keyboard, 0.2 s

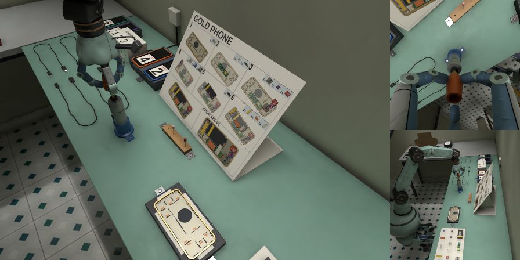R -218 389 492, 0 100 0, -49 0 -87, 24, tips 0 -21 131, 17 9 131, -17 9 132. Base. Camera 561, 1 75 66, 100 -1 0

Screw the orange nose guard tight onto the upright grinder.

> f17 x15
